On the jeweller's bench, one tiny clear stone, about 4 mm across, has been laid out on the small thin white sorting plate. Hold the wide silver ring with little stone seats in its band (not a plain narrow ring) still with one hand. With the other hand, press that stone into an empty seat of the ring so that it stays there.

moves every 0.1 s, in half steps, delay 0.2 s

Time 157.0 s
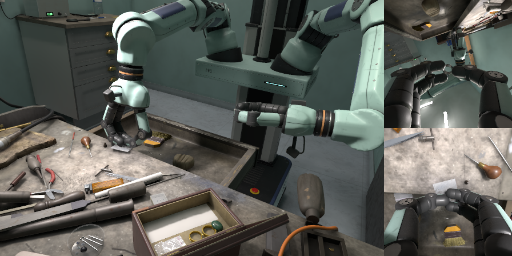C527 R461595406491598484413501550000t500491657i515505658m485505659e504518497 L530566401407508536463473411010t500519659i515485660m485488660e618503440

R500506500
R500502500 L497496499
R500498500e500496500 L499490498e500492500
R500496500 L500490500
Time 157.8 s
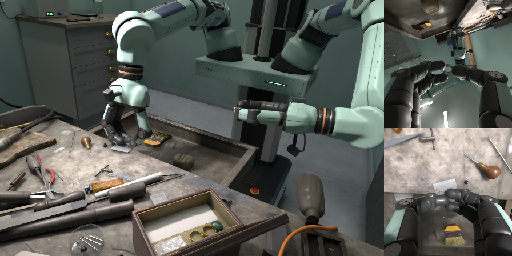C527 R461595406492598484413501550000t500491658i515505659m485505659e504517497 L530565401407508536463473411010t500519659i515485660m485488660e618502440

Lt500497499m500503498
R500498500 L500498500
R500492500e502492499 L500494500e500494500
R500488500e503488501 L500490500
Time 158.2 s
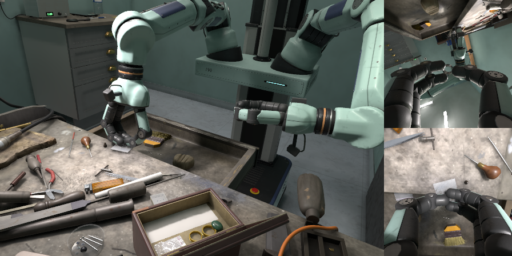C527 R461595406492598484413501550000t500491658i515505659m485505659e504517497 L530565401407508536463473411010t500520659i515485660m485488660e618502440

Re498492501 L500492500
hold
hold
hold
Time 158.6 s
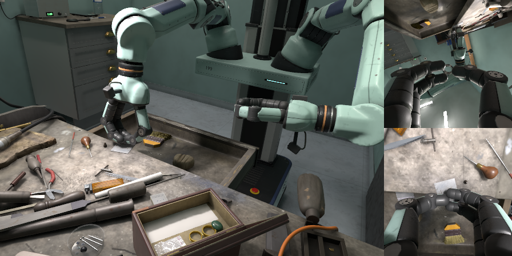C527 R461594406492598484413501550000t500491658i515505659m485505659e504516497 L530564401407508536463473411010t500520659i515485660m485488660e618501440

R501498504
R503498507
R506498511
R509498512
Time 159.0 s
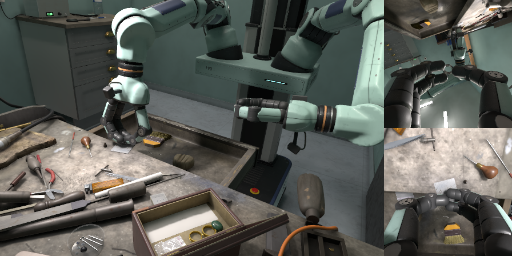C527 R461593406492598484413501550000t500491658i515505659m485505659e506514496 L530563401407508536463473411010t500520659i515485660m485488660e618501440

R507498512
R507500512
R507500512
R509498512
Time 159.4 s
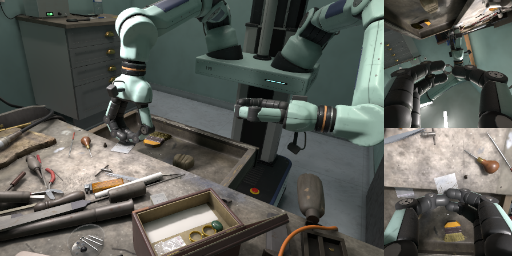C527 R462593409492598484413501550000t500491658i515505659m485505659e510508496 L530563401407508536463473411010t500520659i515485660m485488660e618501440

R508498510
R505500507
hold
hold
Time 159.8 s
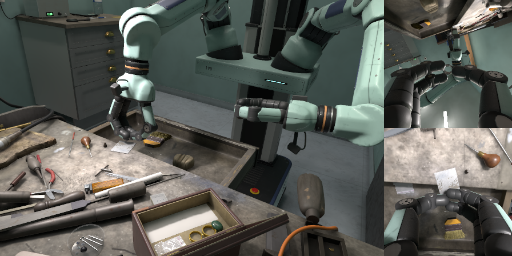C527 R464593411492598484413501550000t500491658i515505659m485505659e514505497 L530563401407508536463473411010t500520659i515485660m485488660e618501440

hold
R500480504 L493500505
R501460508500502500500 L486502507
R502442510501506497500 L480502510501500502500
R503440514502510495500 L478504510
